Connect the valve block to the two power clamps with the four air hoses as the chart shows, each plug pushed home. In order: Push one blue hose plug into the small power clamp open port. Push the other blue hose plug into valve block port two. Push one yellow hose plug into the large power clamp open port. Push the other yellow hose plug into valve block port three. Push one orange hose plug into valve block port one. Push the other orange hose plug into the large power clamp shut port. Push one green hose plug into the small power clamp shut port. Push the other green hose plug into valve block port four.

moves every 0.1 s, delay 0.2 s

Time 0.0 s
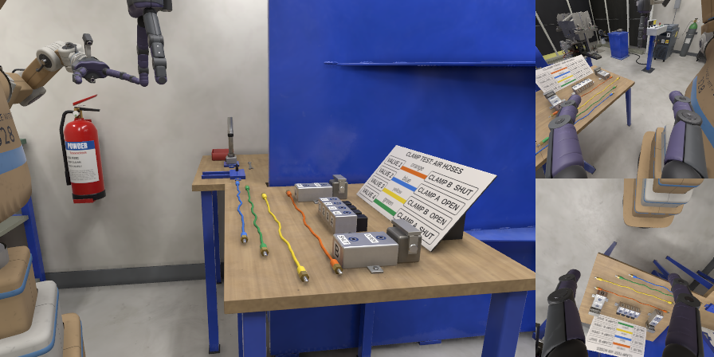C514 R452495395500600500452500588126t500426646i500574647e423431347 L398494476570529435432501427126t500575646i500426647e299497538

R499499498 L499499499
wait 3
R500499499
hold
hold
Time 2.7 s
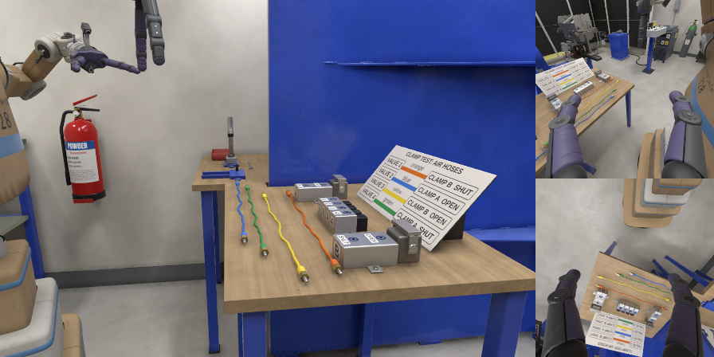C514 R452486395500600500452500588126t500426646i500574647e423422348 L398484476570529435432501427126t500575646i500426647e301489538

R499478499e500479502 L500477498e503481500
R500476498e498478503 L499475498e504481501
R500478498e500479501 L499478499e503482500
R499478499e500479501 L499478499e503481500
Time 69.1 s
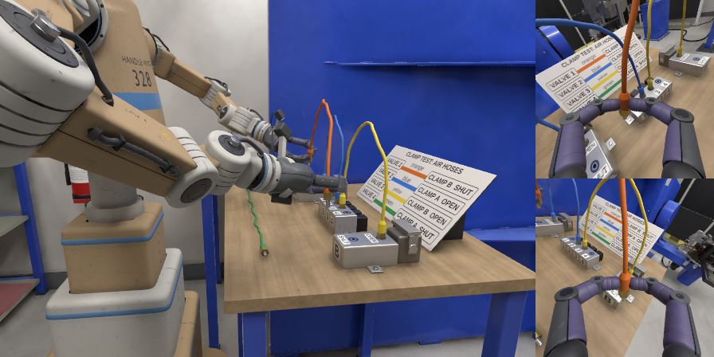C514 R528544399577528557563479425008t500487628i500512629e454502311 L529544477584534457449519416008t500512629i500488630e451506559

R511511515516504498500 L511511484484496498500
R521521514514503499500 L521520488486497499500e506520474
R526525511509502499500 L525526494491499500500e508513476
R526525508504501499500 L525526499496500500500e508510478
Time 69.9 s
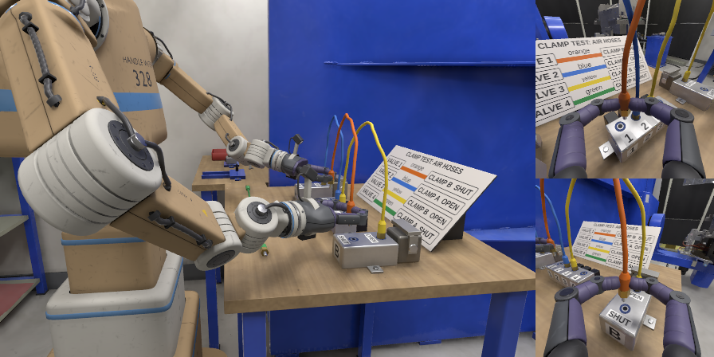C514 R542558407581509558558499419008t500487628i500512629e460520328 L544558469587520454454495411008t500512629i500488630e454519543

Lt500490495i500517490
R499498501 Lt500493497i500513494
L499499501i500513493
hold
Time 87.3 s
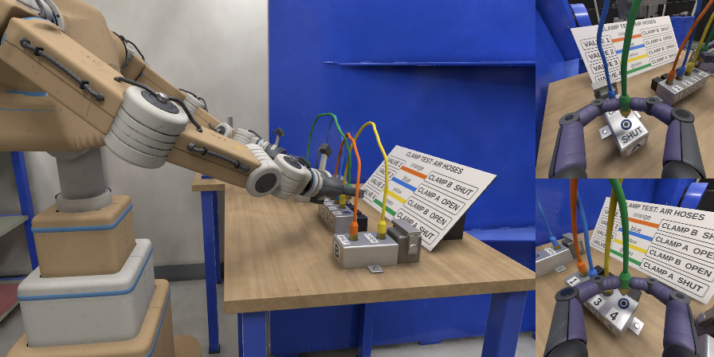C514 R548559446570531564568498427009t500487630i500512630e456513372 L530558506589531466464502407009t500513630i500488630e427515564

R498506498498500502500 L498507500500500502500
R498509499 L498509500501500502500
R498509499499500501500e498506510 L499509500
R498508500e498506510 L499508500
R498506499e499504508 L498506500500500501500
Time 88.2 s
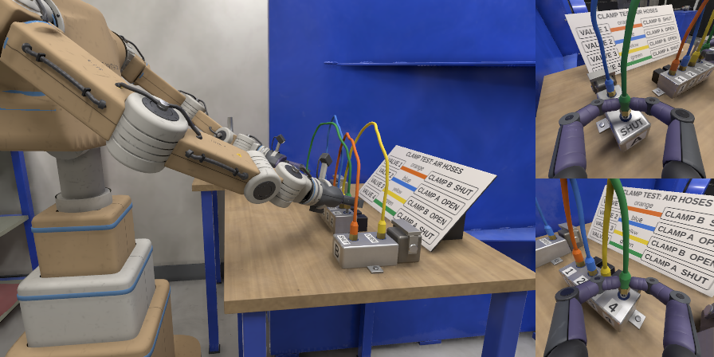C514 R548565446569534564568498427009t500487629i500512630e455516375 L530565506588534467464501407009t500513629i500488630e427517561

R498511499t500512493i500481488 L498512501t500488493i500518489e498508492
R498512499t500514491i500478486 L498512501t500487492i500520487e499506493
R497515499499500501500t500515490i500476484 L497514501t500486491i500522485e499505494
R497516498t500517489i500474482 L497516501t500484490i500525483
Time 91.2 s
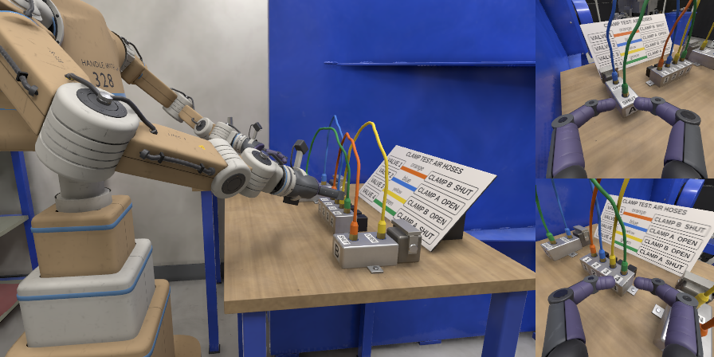C514 R532555431570535563568498426024t500479630i500520631e445512349 L510554514588534467464502407023t500520630i500480631e413513579

L499499500
hold
hold
hold
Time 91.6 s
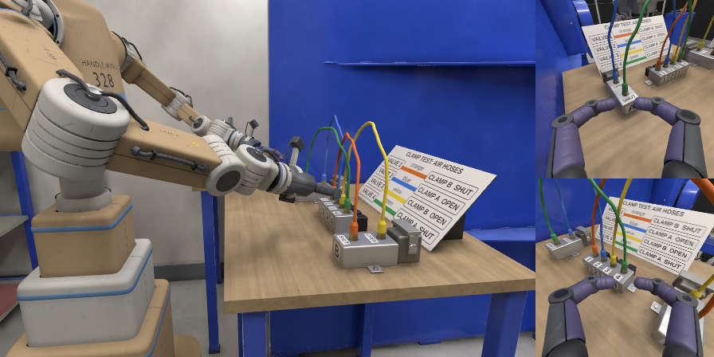C514 R531554431569534563568498427024t500479630i500520631e445512348 L509554514588534467464502407023t500520630i500480631e412513579

hold
L499499501
hold
hold
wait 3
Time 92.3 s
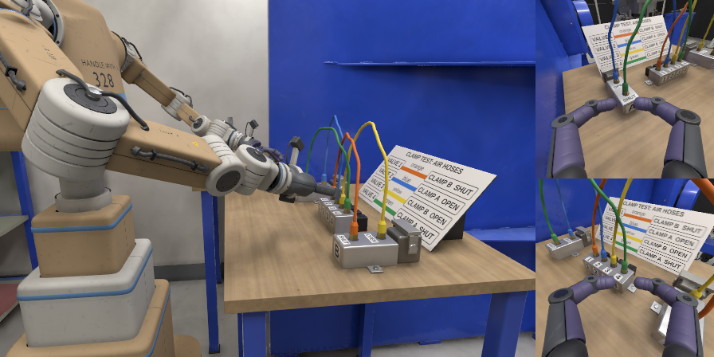C514 R531554431569534563568498427024t500479630i500520631e445512348 L509554515588534467464501407023t500520630i500480631e412513580

hold
hold
hold
hold
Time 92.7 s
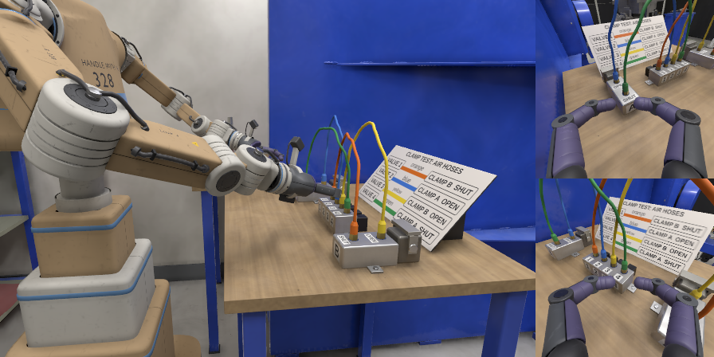C514 R531554431569534563568498427024t500479630i500520631e445512348 L509554515588534467464502407023t500520630i500480631e412513580

hold
hold
hold
hold
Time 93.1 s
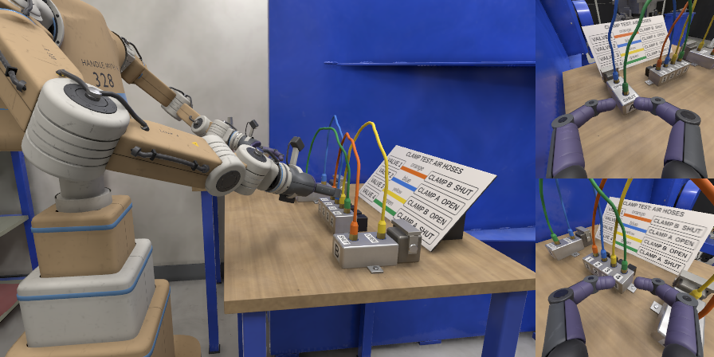C514 R531554431569534563568498427024t500479630i500520631e445512348 L509554515588534467464502407023t500520630i500480631e412513580

done
